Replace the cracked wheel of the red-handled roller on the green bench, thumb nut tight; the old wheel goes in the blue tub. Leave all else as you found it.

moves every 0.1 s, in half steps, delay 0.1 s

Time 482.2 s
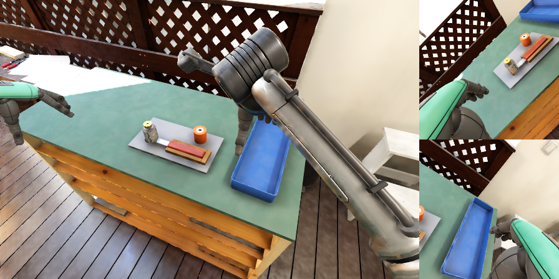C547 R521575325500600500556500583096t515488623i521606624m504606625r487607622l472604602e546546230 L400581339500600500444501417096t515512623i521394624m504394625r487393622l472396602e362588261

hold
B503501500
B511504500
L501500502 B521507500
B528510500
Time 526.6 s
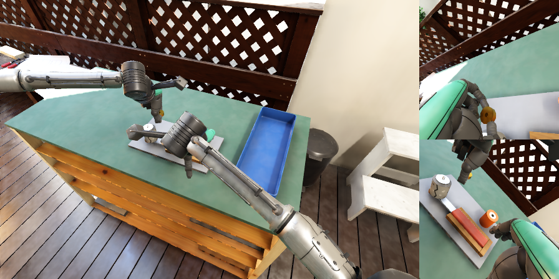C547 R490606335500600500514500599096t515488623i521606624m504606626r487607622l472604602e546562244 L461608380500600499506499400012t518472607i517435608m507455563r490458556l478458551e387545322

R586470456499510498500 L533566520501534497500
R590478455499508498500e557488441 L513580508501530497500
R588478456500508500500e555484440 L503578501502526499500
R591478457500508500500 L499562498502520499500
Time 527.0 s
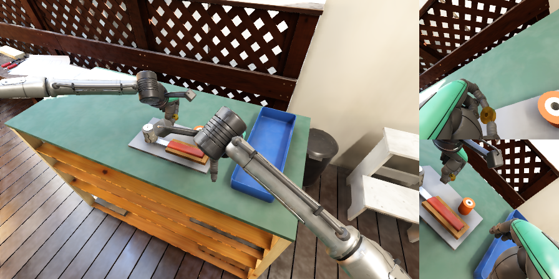C547 R509600326500600501520499598096t515488623i521606624m504606626r487607622l472604602e558560232 L467621384500600500483500401012t518472607i517435608m507455563r490458556l478458551e390550322

R591480457498510501500 L497546499500512500500
R589480458498510501500 L500528500
R588478456500508500500 L499522498500502500500t500497498i501506498r500499500
R588478456499508498500e533478433 L499512498t500499499i500502499
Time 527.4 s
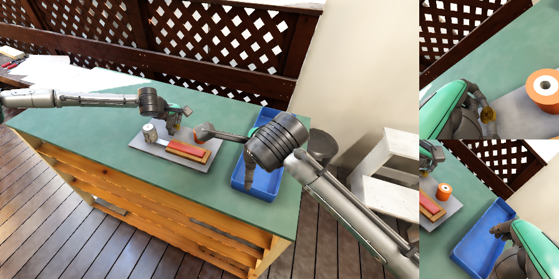C547 R527595318499600500527500596096t515488623i521606624m504606626r487607622l472604602e567557219 L467630384500600500476500403012t518472607i517435608m507455563r490458556l478458551e391552322

R590478455497508499500e528476435 Lt500501500i500499500r500501500
R591478457498510501500e524478436 L500502500i500499500r500501500
R589480458500510500500e519480436 L500502500t500502500i500499500
R590480459500508500500 Lt500503500i500498500
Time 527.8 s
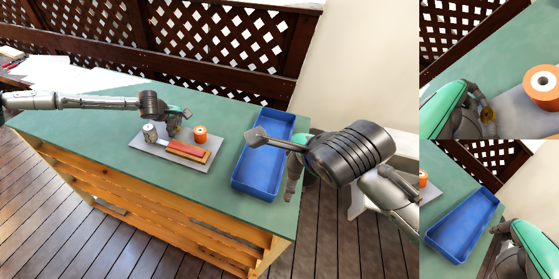C547 R546591309500600500533500594096t515488623i521606624m504606626r487607622l472604602e572553205 L467631384500600500475500403014t518473607i517433608m507455563r490458556l478458551e391553322

R589478457500508500500 Lt499505500i499495500m500500501r500500501l500500501
R583480460500508500500 Lm500501505r500501502l500502503
R576482462500508500500 Lt499502500m500502507r500501506l501502505
R558486473500506500500 Lm500501507r500501505l501501503
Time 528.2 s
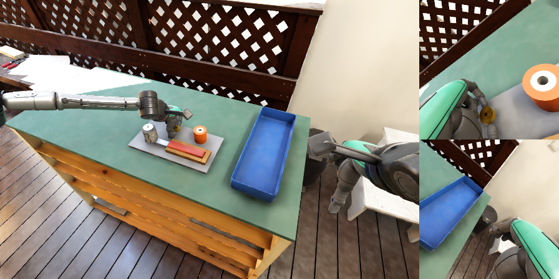C547 R564587301500600501539500592096t515488623i521606624m504606626r487607622l472604602e574549194 L467631384500600500475500403021t517478607i517429608m507456566r490459558l478459553e391553322

R538492482497504499500 Lm500500506l501502503
R518496491 Lr500500502l501502503
Lm500500503r500500502
Lr500500502
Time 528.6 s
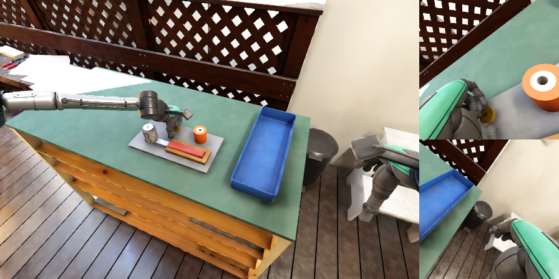C547 R572585298500600500541500591096t515488623i521606624m504606626r487607622l472604602e574548191 L467631384500600500475500403021t517478607i517428608m507457573r490460563l479462557e391553322

Lr500500502l500500501
L500498500t500498500i500502500r500500502l500499502
L500480500t500497499i500503499m500500499l500499501
L499458498t500498500i500501500m499500500r500500501
L495430498502500499500
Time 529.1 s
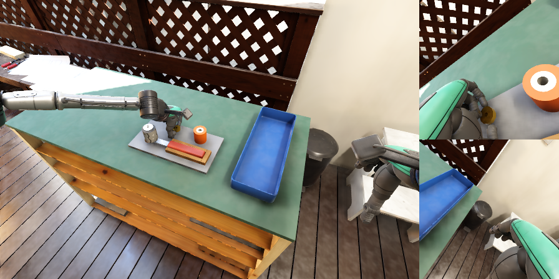C547 R572585298500600500541500591096t515488623i521606624m504606626r487607622l472604602e574548191 L467629384500600500476500403017t517476606i517431607m507457574r490460565l479461559e390551322

L487410492e465462498
L465410479502500499500
L442426463
L426456452
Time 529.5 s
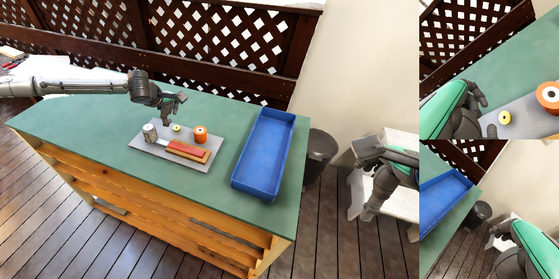C547 R572585298500600500541500591096t515488623i521606624m504606626r487607622l472604602e574548192 L463612381500600502476502403018t517476606i517430608m506457574r490460566l479461559e379544319

L422480449500500500500
L436498459
R502500499 L456502473500500500500
L478502487
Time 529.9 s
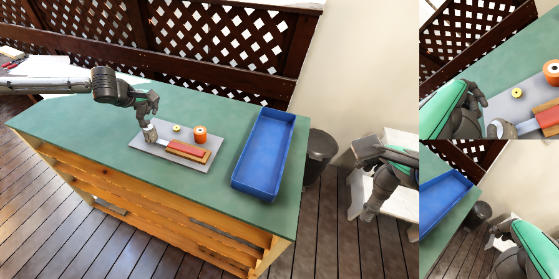C547 R571585298500600500541500591096t515488623i521606624m504606626r487607622l472604602e574548191 L449608372500600503476503403018t517476607i517430608m506457574r490460566l479461559e366541311

hold
hold
hold
L500514500
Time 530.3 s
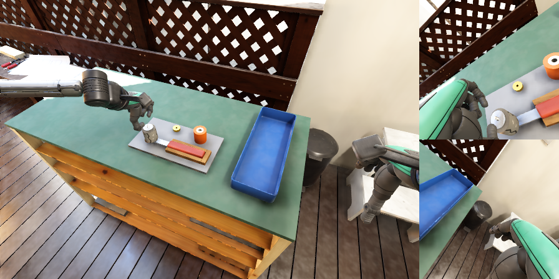C547 R572585298500600500541500591096t515488623i521606624m504606626r487607622l472604602e574548191 L447608371500600502476502403018t517476607i517430608m506457574r490460566l479461559e365541310

L502528499
L502534499
L502528499
L500522500
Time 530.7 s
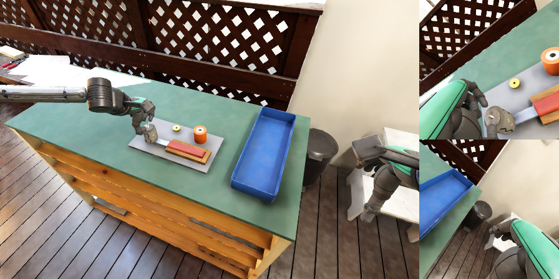C547 R572585298500600500541500591096t515488623i521606624m504606626r487607622l472604602e574548191 L448614371500600502476502403018t517476607i517430608m506457574r490460566l479461559e366543311

L500516500
L500508500
hold
hold
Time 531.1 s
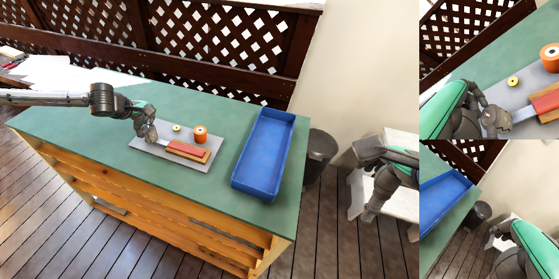C547 R572585298500600500541500591096t515488623i521606624m504606626r487607622l472604602e574548191 L447616371500600503476503403018t516476606i517430608m506457574r490460566l479461559e367543311

Lt501499500i501503500
Lt501497500i501505500
Lt501496500
Lt500501500i499500500
L500506500t500498499i500502499m501500499r500500499
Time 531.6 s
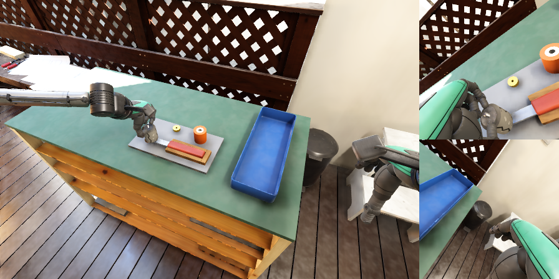C547 R572585298500600500541500591096t515488623i521606624m504606626r487607622l472604602e574548191 L447616371500600503476503403015t517475606i517433608m506457574r490460566l479461559e367543311

Lt500495499i500504498m501500497r500500497l501500497
Lt501494499i501505498
Li501506498m500500497r500500497
Lt501495499m500500497r500500497l501500498
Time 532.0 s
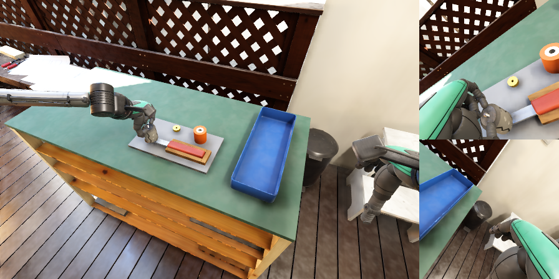C547 R572585298500600500541500591096t515488623i521606624m504606626r487607622l472604602e574548191 L447616371500600503476503403014t517474605i517433607m507457571r490460563l479461556e367543311

Lm500500497l500500498
Lm500500497r500500497l500500498
L499502498m500500497l500500498
L499486498m500500497r500499497l500499498
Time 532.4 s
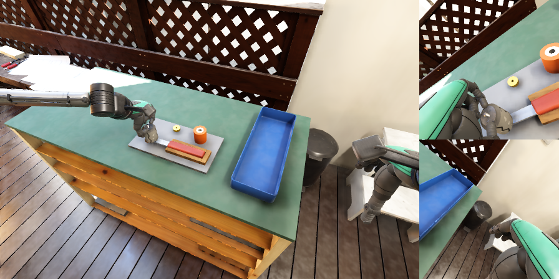C547 R572585298500600500541500591096t515488623i521606624m504606626r487607622l472604602e574548191 L447616371500600503476503403014t517473605i517433607m507457567r490460559l479461554e367543311

L500470500
L506454504i501506498m500499497l500499498
L513452508r500499499
L538464523e529494521
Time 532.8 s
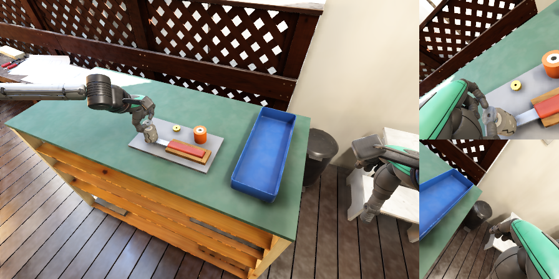C547 R572585298500600500541500591096t515488623i521606624m504606626r487607622l472604602e575548191 L449608371500600503476503403014t518473606i517433607m507456564r490459557l478460552e366542311

L561482540e555504535
L578500551t499496499m500499499r499499499l500499499e577512543
L578514551e582514539
L560538536
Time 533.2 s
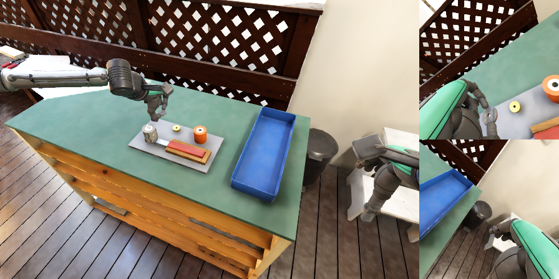C547 R572585298500600500541500591096t515488623i521606624m504606626r487607622l472604602e574548191 L463607381500600502476502403014t517473606i517433608m507455563r490458556l478459551e380543319

L535558521
L514558510
L503540503
L500518500
